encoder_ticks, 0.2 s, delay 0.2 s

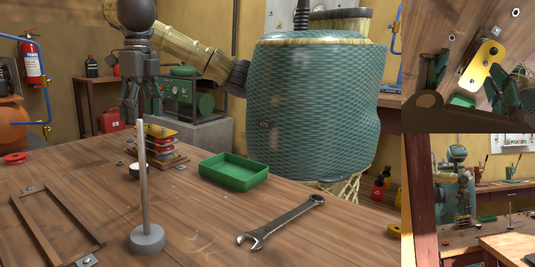R joints 125 40 72 120 -64 -83 -36, 586 -82 924, 1 0 -100, -94 -34 -1, 75. Torso joints 416. Camera 880 506 1075, -60 -74 -30, -77 63 0
3476,2506,2872,3410,1318,1104,1633,75,416

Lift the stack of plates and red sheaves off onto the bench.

3499,2507,2852,3462,1330,1135,1824,75,416
